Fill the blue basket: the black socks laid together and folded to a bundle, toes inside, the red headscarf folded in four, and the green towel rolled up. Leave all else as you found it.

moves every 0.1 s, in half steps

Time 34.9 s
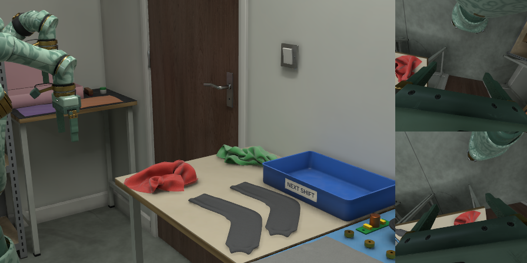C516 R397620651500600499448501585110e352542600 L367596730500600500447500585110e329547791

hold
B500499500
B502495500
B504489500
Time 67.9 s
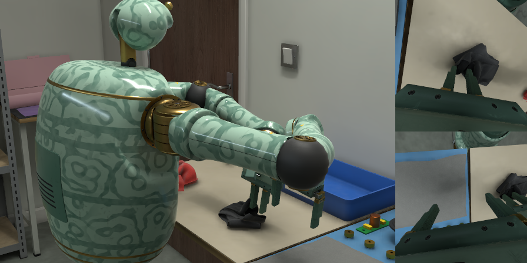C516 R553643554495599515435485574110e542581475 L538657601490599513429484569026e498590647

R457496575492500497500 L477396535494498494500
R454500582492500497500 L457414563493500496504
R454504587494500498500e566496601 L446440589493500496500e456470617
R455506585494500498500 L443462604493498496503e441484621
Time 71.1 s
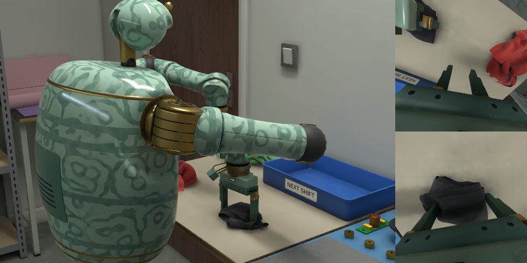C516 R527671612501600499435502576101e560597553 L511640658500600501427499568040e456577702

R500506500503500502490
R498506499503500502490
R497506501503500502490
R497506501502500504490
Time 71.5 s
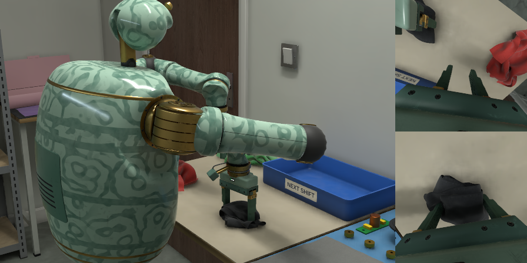C516 R527671612502600499435502576082e560597553 L511640658500600501427499568040e456577702

hold
R500506500503500502497
hold
hold
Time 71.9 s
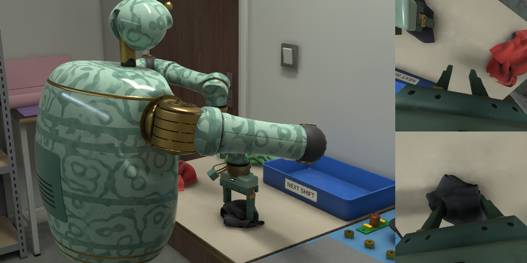C516 R527671612501600499435501576079e560598553 L511640658500600501427499568040e456577702

R497506501502500501490
R497506501502500501490
R498506499503498502490
R498506499503498502490
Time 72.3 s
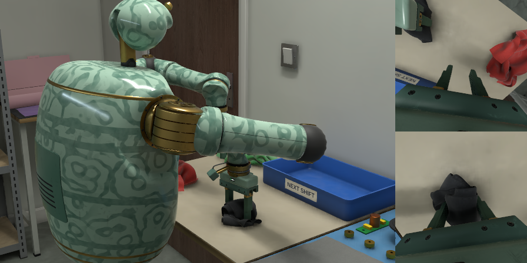C516 R527671612501600500434501575061e560597553 L511640658500600501427499568040e456577702

R498506499501500503490
hold
hold
hold
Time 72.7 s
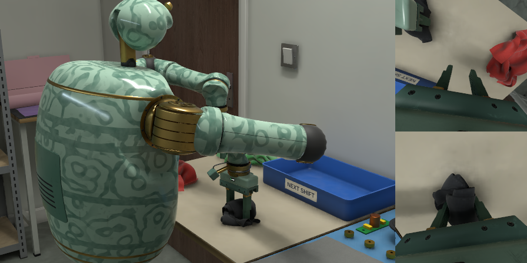C516 R527671612501600499434501576052e560597553 L511640658500600501427499568040e456577702

R500506500503500502490
R500508500503500502490
R498508499502500501490
R497508501502500501490
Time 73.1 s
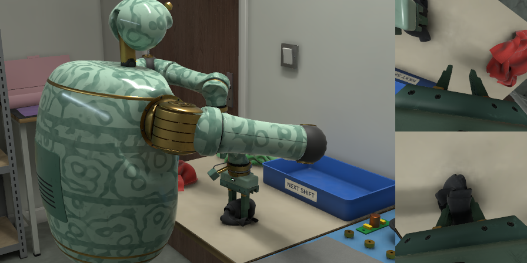C516 R527671612501600500434501575036e560598552 L511640658500600501427499568040e456577702

R497508501502500501490
R498508499502500501490
R498508499500500500490
R498508499500500500490
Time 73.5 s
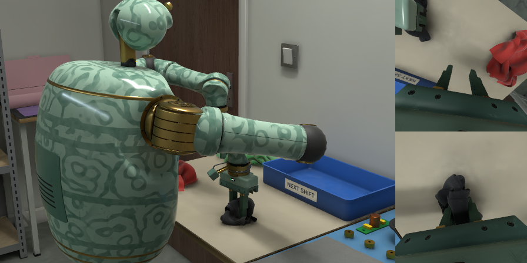C516 R527671613501600500434501575026e560598553 L511640658500600501427499568040e456577702

hold
R501508498502500501500
hold
hold
R498508499500500500505
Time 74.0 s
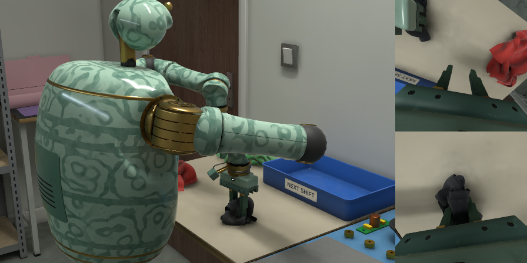C516 R527671613501600500434500575026e560598552 L511640658500600501427499568040e456577702

hold
hold
hold
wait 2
R503482499
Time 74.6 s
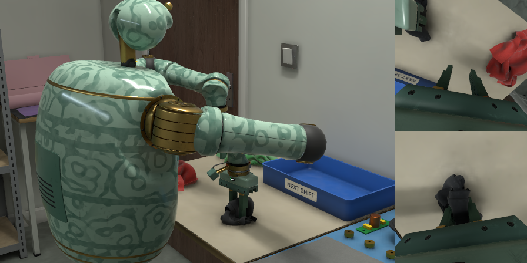C516 R527670613501600500434501575026e560597553 L511640658500600501427499568040e456577702

R510450499
R527418503
R543400506503500499500
R565400511506502494500
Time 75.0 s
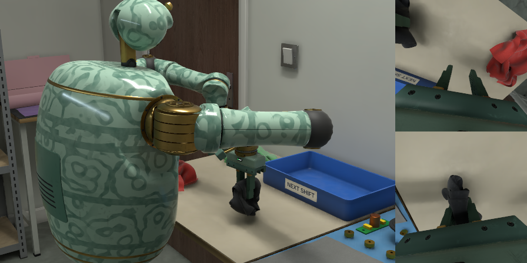C516 R533653614501600502434500575024e563588550 L511640658500600501427499568040e456577702

R582410512508506488500
R598426518510506485500
R606438520511506483500e505466474
R612452522512506484500
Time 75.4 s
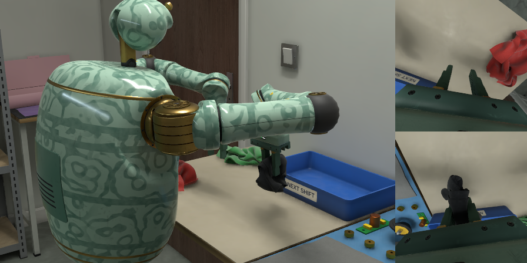C516 R554638617512599509438500578024e564577544 L511640658500600501427499568040e456577702

R615464524512506484500
R617478525511506483500
R619488526512506481500
R620502527514506483500
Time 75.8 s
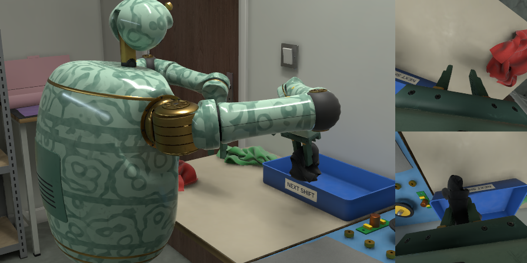C516 R578634623523596516441501581024e564575543 L511640658500600501427499568040e456577702

R618516528512506484500
R612536529512506484500
R602554530511506483500
R584578528509506487500
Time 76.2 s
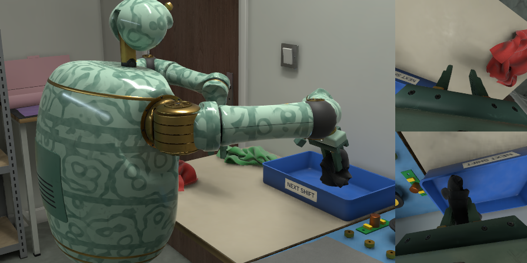C516 R601642629533592522444500583024e564581547 L511640658500600501427499568040e456577702

R565596525505504492500
R541602517
R524594511502500497500
R510578506
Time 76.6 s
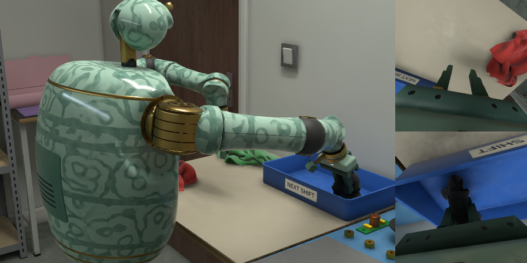C516 R610661632535591523445500583024e560594556 L511640658500600501427499568040e456577702

R502558504501500498540
R498534503500500500540
R497514501500500500540
R497504501500500500516
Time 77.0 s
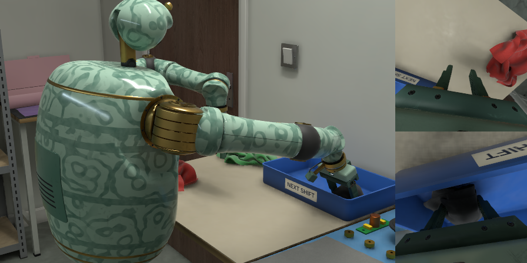C516 R610667633536591523445500583075e558598559 L511640658500600501427499568040e456577702

hold
hold
R497498498 L497500501500498500500
R493470496 L483500508500488500500
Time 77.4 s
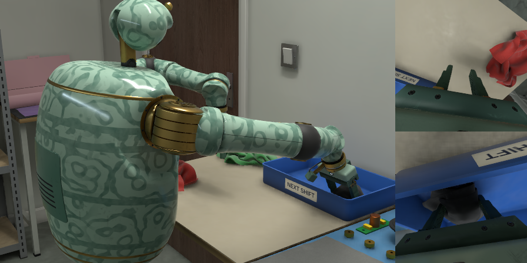C516 R610666632536591523445501583075e558598559 L511641658500600501426499567040e456578702

R487438494e517470470 L468500517500474500500
R475398494 L449502527500458500500
R459376497502500501500 L436504533500448500500
R432380506502510504500 L429504537500442500500
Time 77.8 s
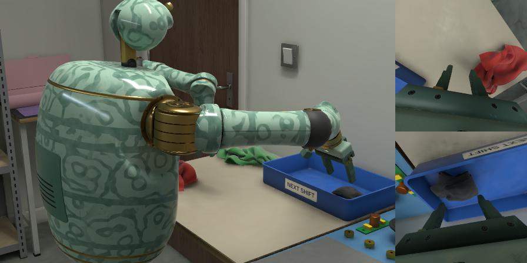C516 R604645631536590524446499584075e562588551 L500641664500600501409500541040e445579707

R402404516504522512500 L429504537500440500500
R380438528508540522500 L430504538500440500500
R366464535510554528497 L430506538500442500500
R358486540511562531500 L430506538500442500500
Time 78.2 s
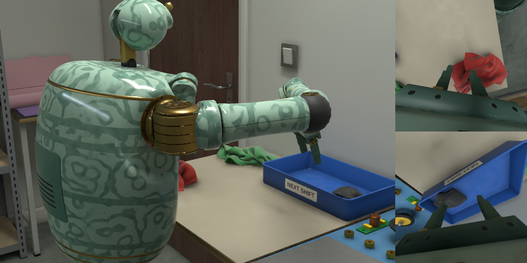C516 R579634637529594520475487596072e562579554 L486642672500600501400500499040e427582710

R357496541510564533494 L430504538500442500500
R359508542512566534500e477528559 L430506536500442500500
R360512544513566532494e474540555 L431506537500442500500
R359516542513564532500e470546554 L431508537499442502500
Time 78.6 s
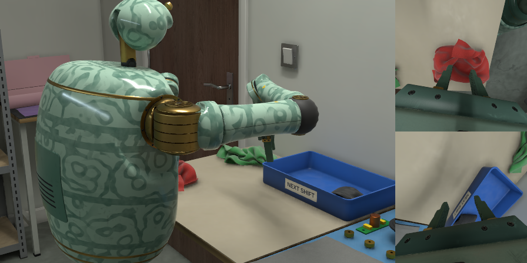C516 R550636646516597518525478594060e557583565 L471644680501600500409501458040e408582709

R361516542511562531493e465548554 L430506538499442502500
R363520543511562531500 L431508537500442500500
R366522542513564532494 L431508537502442501500
R366522542513564532500e453552548 L431508537502442501500
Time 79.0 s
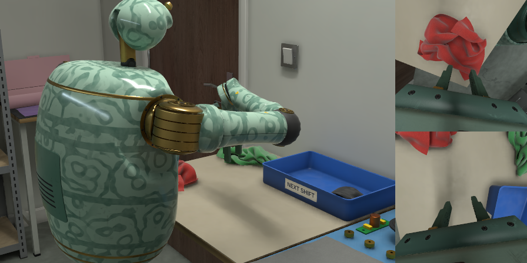C516 R522641655504597523568481571047e549594576 L457645687500600501434501425040e389582703

R366524542513564532493e451538547 L431510537500442500500
R363528543512564529500e448528548 L431512537500442500500
R367530541512564529500e446522546 L431514537500442500500
R381530538512554526500e449512543 L439518532500446500500
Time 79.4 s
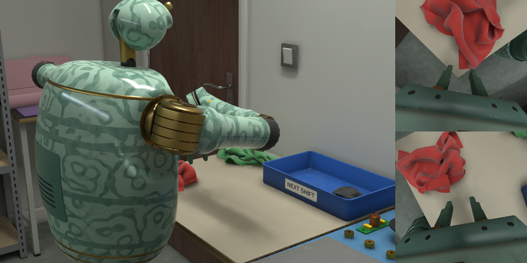C516 R495647664496595532594493532040e538600586 L443648695500600500471501404040e373579694

R397528531510542521500e452504538 L449518527500454500500
R423528524507524512500e456506531 L464520520500464500500
R446526518 L475518513502474501500
R473516509 L488512507502486501500
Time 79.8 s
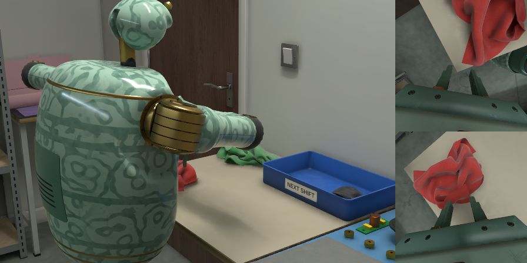C516 R480653669494593536598499518040e529602593 L435652698500600501495501400040e367578688

R492506502500500500500
L500498500500500500500
L499498497
hold
hold
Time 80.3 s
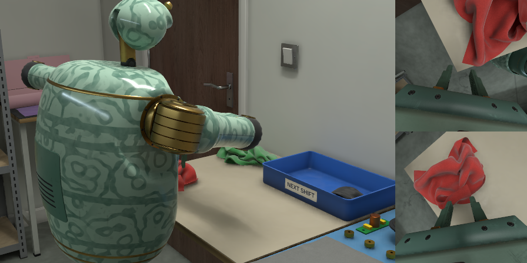C516 R480653669494593536598499518040e528602593 L435653699500600501495501400040e367578688

hold
R501498498
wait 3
R497510498500502500500 L501510491
R494524498 L502522482
R489536498499504502500 L501536472
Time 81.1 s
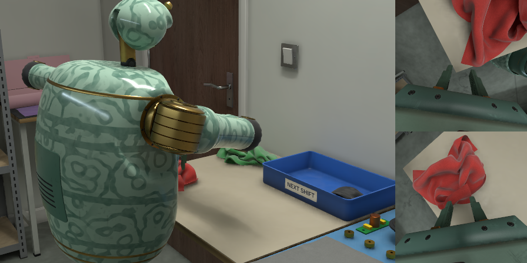C516 R479655669494593536599499517040e527604593 L436655697500600501495501400040e367579688

R488544497499506502500 L501544465498498499500
R488548497500506500500 L502550463
R492550497500506500500 L502552468
R494544498500506500500 L501550479
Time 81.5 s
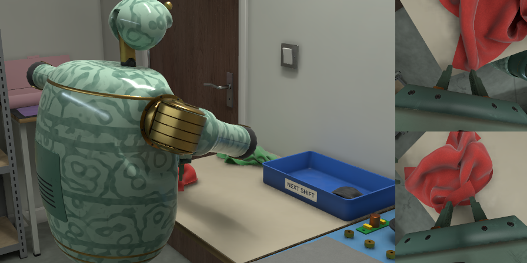C516 R477665669495593536599500513040e524609593 L436665690500600500496500400040e371580691

R497540498 L500546488
R498530499500502500500 L499536494
R500522500 L499526497
R501514498 L500514500
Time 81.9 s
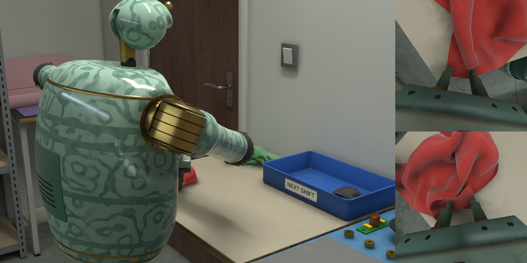C516 R477672669496593536599500511040e522613592 L436673689500600500496500400040e374581694

R498504499500500500495 L500504500500500500495
L500506500500498500500
R500504500500498500490 L500506500500498500490
R500504500500498500490 L499506502500498500500
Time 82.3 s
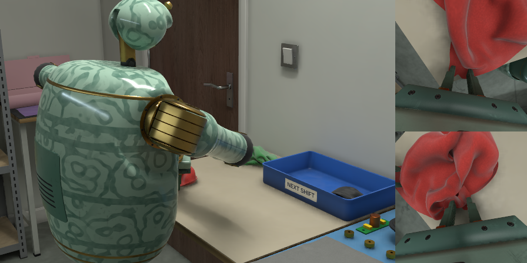C516 R477672668496593536599500511026e522613592 L436673689500600500497500400027e375581695

R500504500499498502490 L499506502500498500490
R499504502499498502490
R499504502500498500492 L499506502500498500491
L499508502
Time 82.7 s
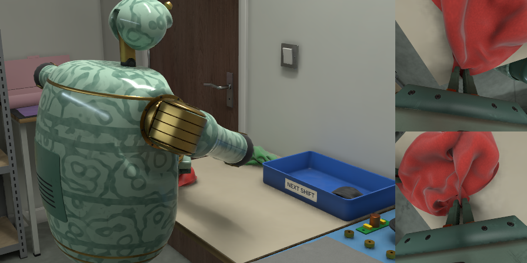C516 R477672669495593536599500513008e522613592 L436673689500600500498500400010e375581695

R500506500 L499508502500498500495
L499508502500498500495
hold
R502506501497498501500
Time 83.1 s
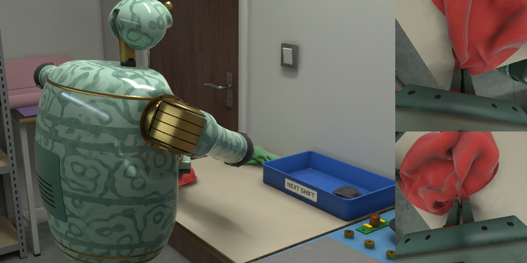C516 R477672669495593536599500513008e522613592 L436673689500600500499500400003e375581695

hold
R500506500500500500500
hold
hold
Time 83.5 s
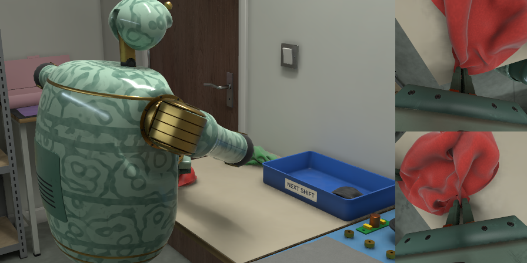C516 R477672669495593536599500513008e522613592 L436673689500600500499500400003e375581695

hold
R517484504500502500500 L514486504501494498500
R535458508500506500500 L532458509503486495500
R556426512503512499495 L555426511506480490500e499502502
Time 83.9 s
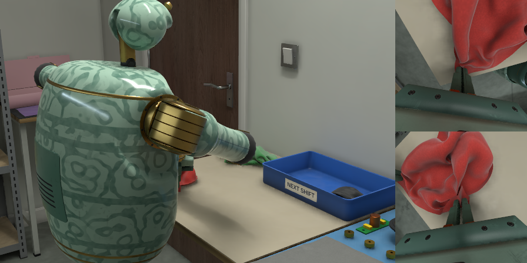C516 R480669669496593536599500511007e525611592 L439670690502600501504501400002e375581695

R569406507503516499500e551432495 L567406507508476488500e508504505
R577398495503522499500 L577398506508478488500e524504518
R579400484503528499500 L583398508506484487500
R581404478503532499500 L587400506506490487500
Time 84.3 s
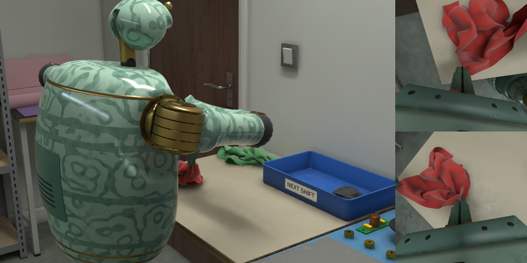C516 R495649669502592539600500496002e536598589 L454650692510599507519505402002e379582698

R582406472503534499500 L587402501506492487500
R583408467504534498500 L589404498506490487500
R585410464502534497500 L593406496506490487500
R584412461501534498500 L594408494506490487500
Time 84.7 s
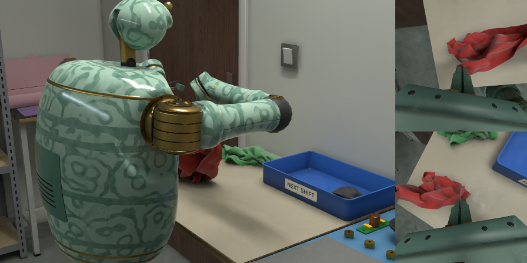C516 R512629663513591540596499472002e546585582 L473630692518598512526507404002e394579705

R585412460501534498500 L595408489504490486500
R586414458501534498500 L597410486504490486500
R586416455502536497500 L598412484504492486500
R587418454504536498500 L601416484503492485500e595456504
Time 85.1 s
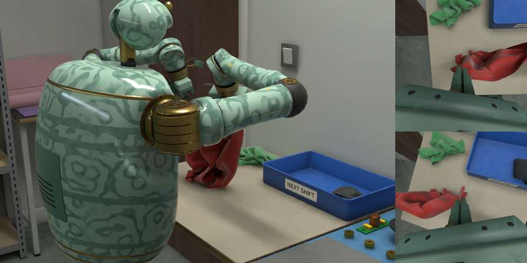C516 R530611654523590538586499450002e553573572 L493612690526595517533508406002e414572710

R586420451502534497500 L602418482503490485500
R587422449501534498500 L604420479503490485500
R588426447501534498500 L607422478503490485500
R591432447502536497500 L611428476501492484500
